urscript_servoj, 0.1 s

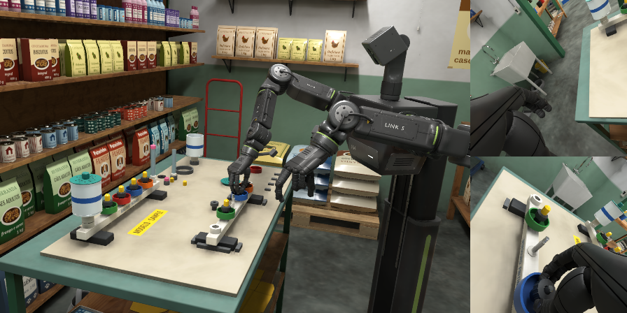R joints 115 24 -136 105 63 -27 68, 541 -51 102, -1 -1 -100, 84 54 -1, 19, tips 11 22 104, 20 53 105, 6 55 106, -8 33 49, -18 33 44. L joints 125 76 -114 104 76 -69 41, 530 410 264, 0 0 -100, -98 -21 0, 69, tips 13 2 105, 20 -80 105, 5 -80 105, -8 -33 55, -18 -33 50. Torso joints 752. Base. Camera 874 1227 598, -23 -93 -28, -97 22 5
servoj([2.0028, 0.4173, -2.3743, 1.8258, 1.0947, -0.4789, 1.1940]) # right
rq_move(194) # right
set_thumb([0.011, 0.022, 0.104]) # right
set_index([0.020, 0.053, 0.105]) # right
set_middle([0.006, 0.055, 0.106]) # right
set_ring([-0.008, 0.033, 0.049]) # right
set_little([-0.018, 0.033, 0.044]) # right
servoj([2.1859, 1.3341, -1.9983, 1.8120, 1.3332, -1.1962, 0.7197]) # left
rq_move(36) # left
set_thumb([0.013, 0.002, 0.105]) # left
set_index([0.020, -0.080, 0.105]) # left
set_middle([0.005, -0.080, 0.105]) # left
set_ring([-0.008, -0.033, 0.055]) # left
set_little([-0.018, -0.033, 0.050]) # left
set_torso([0.752])
set_base([0.000, 0.000, 0.0000])

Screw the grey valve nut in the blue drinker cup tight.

servoj([1.8763, 0.3835, -2.1756, 1.8516, 0.9748, -1.0336, 1.7726]) # right
rq_move(240) # right
set_thumb([0.015, 0.041, 0.098]) # right
set_index([0.018, 0.045, 0.102]) # right
set_middle([0.005, 0.042, 0.101]) # right
set_ring([-0.009, 0.034, 0.048]) # right
set_little([-0.018, 0.034, 0.043]) # right
servoj([2.1845, 1.3375, -1.9994, 1.8113, 1.3327, -1.1928, 0.7171]) # left
rq_move(37) # left
set_thumb([0.013, 0.001, 0.105]) # left
set_ring([-0.008, -0.034, 0.055]) # left
set_base([0.000, 0.000, 0.0003])
